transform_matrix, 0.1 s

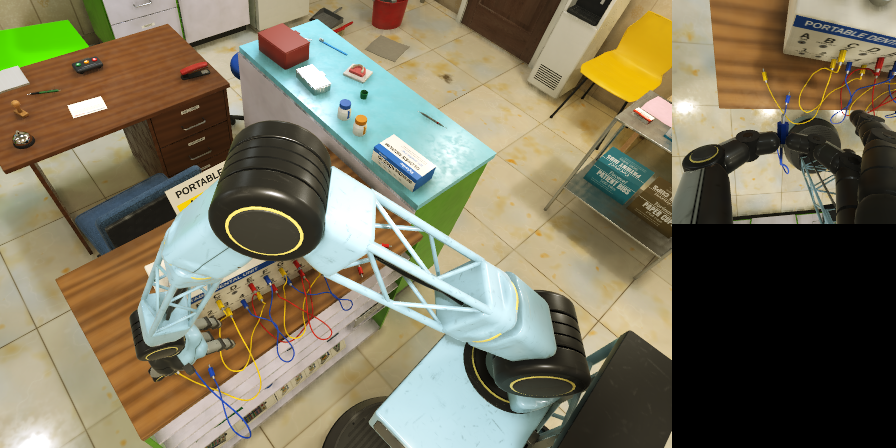R 571 380 261, 12 -11 -99, -10 -99 10, 6, tips 0 -17 157, 30 94 176, 0 12 162, -30 95 176. Base. Camera 147 449 1303, 36 -47 -80, -70 -71 9
matrix: 0.987 -0.101 0.122 0.571 -0.088 -0.990 -0.110 0.380 0.132 0.098 -0.986 0.261; gripper: 0.006; thumb: 0.000 -0.017 0.157; index: 0.030 0.094 0.176; middle: 0.000 0.012 0.162; ring: -0.030 0.095 0.176
base: 0.000 0.000 0.000

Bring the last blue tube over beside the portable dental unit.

matrix: 0.989 -0.084 0.123 0.593 -0.069 -0.991 -0.117 0.403 0.132 0.107 -0.985 0.218; gripper: 0.000; thumb: 0.000 -0.012 0.154; index: 0.030 0.095 0.176; middle: 0.000 0.003 0.157
